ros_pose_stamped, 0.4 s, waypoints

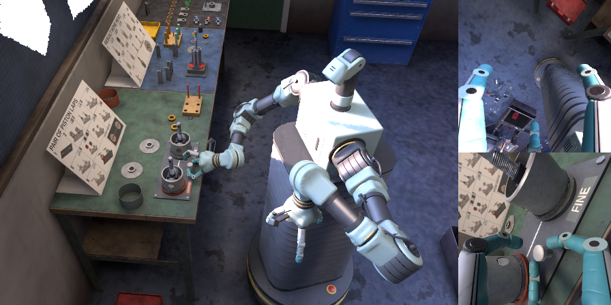R 516 -257 38, 73 -49 -48, -40 26 -88, 42, tips 0 -29 132, 25 15 133, -25 14 133. L 304 368 385, 0 0 -100, 72 -70 0, 142, tips 0 82 147, 71 -41 147, -71 -41 147. Base. Camera 660 926 1390, -18 -65 -73, -97 25 2
right_pose: {position: {x: 0.5162, y: -0.2565, z: 0.0385}, orientation: {x: -0.405, y: 0.758, z: -0.452, w: 0.238}}
right_gripper: {position: 0.0416}
right_thumb: {thumb_x: 0.0000, thumb_y: -0.0287, thumb_z: 0.1323}
right_index: {index_x: 0.0249, index_y: 0.0146, index_z: 0.1325}
right_middle: {middle_x: -0.0251, middle_y: 0.0144, middle_z: 0.1328}
left_pose: {position: {x: 0.3045, y: 0.3685, z: 0.3848}, orientation: {x: 0.921, y: 0.389, z: 0.000, w: 0.000}}
left_gripper: {position: 0.1421}
left_thumb: {thumb_x: 0.0000, thumb_y: 0.0820, thumb_z: 0.1466}
left_index: {index_x: 0.0711, index_y: -0.0410, index_z: 0.1465}
left_middle: {middle_x: -0.0711, middle_y: -0.0410, middle_z: 0.1465}
base: {forward: 0.0000, left: 0.0000, turn_left: 0.000}

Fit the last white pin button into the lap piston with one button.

right_pose: {position: {x: 0.5175, y: -0.2559, z: 0.0413}, orientation: {x: -0.392, y: 0.732, z: -0.490, w: 0.264}}
right_gripper: {position: 0.0418}
right_thumb: {thumb_x: 0.0000, thumb_y: -0.0283, thumb_z: 0.1323}
right_index: {index_x: 0.0253, index_y: 0.0140, index_z: 0.1328}
right_middle: {middle_x: -0.0246, middle_y: 0.0139, middle_z: 0.1327}
left_pose: {position: {x: 0.3043, y: 0.3684, z: 0.3849}, orientation: {x: 0.921, y: 0.389, z: 0.000, w: -0.001}}
